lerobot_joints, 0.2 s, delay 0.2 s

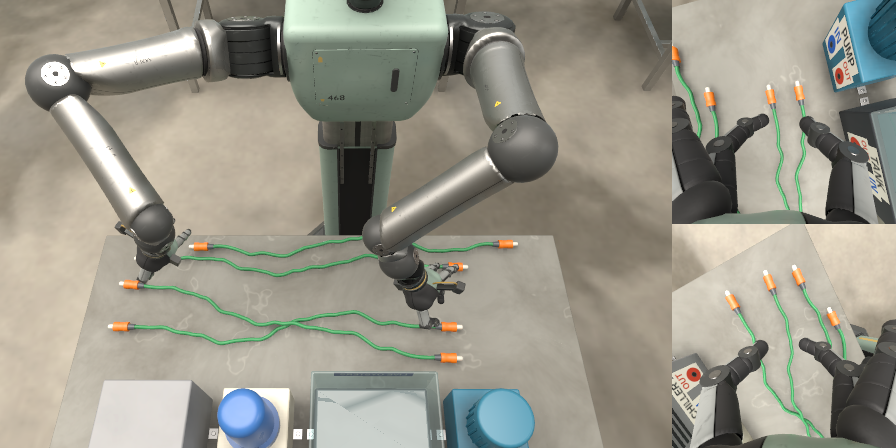R joints 121 62 -146 114 -79 -3 -20, 373 -481 222, -19 -31 -93, -91 41 5, 35, tips 0 -28 145, 23 102 129, 0 25 147, -23 98 133. L joints 109 2 -135 104 -70 6 -14, 484 165 207, 10 45 -89, 95 -31 -5, 35, tips 0 28 145, 23 -103 129, 0 -25 147, -23 -103 129. Torso joints 895. Base. Camera 892 -46 1286, -50 -1 -86, 0 100 -1
{"right_j1.pos": 120.6, "right_j2.pos": 61.5, "right_j3.pos": -146.1, "right_j4.pos": 114.3, "right_j5.pos": -79.2, "right_j6.pos": -3.3, "right_j7.pos": -19.7, "right_grip.pos": 28, "right_thumb_x.pos": 0.0, "right_thumb_y.pos": -27.8, "right_thumb_z.pos": 145.3, "right_index_x.pos": 23.0, "right_index_y.pos": 102.3, "right_index_z.pos": 129.3, "right_middle_x.pos": 0.0, "right_middle_y.pos": 25.3, "right_middle_z.pos": 146.8, "right_ring_x.pos": -23.0, "right_ring_y.pos": 97.8, "right_ring_z.pos": 133.3, "left_j1.pos": 109.1, "left_j2.pos": 2.0, "left_j3.pos": -135.5, "left_j4.pos": 104.2, "left_j5.pos": -69.9, "left_j6.pos": 5.8, "left_j7.pos": -14.3, "left_grip.pos": 28, "left_thumb_x.pos": 0.0, "left_thumb_y.pos": 27.7, "left_thumb_z.pos": 145.0, "left_index_x.pos": 23.0, "left_index_y.pos": -102.7, "left_index_z.pos": 128.9, "left_middle_x.pos": 0.0, "left_middle_y.pos": -25.4, "left_middle_z.pos": 147.0, "left_ring_x.pos": -23.0, "left_ring_y.pos": -102.7, "left_ring_z.pos": 128.9, "t1.pos": 895.1, "forward.pos": 0.0, "left.pos": 0.0, "turn_left.pos": 0.0}

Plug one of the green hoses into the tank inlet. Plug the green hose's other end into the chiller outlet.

{"right_j1.pos": 107.0, "right_j2.pos": 67.5, "right_j3.pos": -143.6, "right_j4.pos": 108.5, "right_j5.pos": -73.7, "right_j6.pos": -19.8, "right_j7.pos": -37.0, "right_grip.pos": 28, "right_thumb_x.pos": 0.0, "right_thumb_y.pos": -27.7, "right_thumb_z.pos": 145.4, "right_index_x.pos": 23.0, "right_index_y.pos": 102.3, "right_index_z.pos": 129.4, "right_middle_x.pos": 0.0, "right_middle_y.pos": 26.0, "right_middle_z.pos": 146.9, "right_ring_x.pos": -23.0, "right_ring_y.pos": 102.7, "right_ring_z.pos": 128.8, "left_j1.pos": 96.4, "left_j2.pos": -5.5, "left_j3.pos": -141.5, "left_j4.pos": 83.5, "left_j5.pos": -71.1, "left_j6.pos": 9.1, "left_j7.pos": -12.3, "left_grip.pos": 28, "left_thumb_x.pos": 0.0, "left_thumb_y.pos": 27.9, "left_thumb_z.pos": 144.8, "left_index_x.pos": 23.0, "left_index_y.pos": -102.2, "left_index_z.pos": 129.0, "left_middle_x.pos": 0.0, "left_middle_y.pos": -26.0, "left_middle_z.pos": 147.1, "left_ring_x.pos": -23.0, "left_ring_y.pos": -102.2, "left_ring_z.pos": 129.0, "t1.pos": 893.4, "forward.pos": 0.1, "left.pos": 0.1, "turn_left.pos": 0.0}
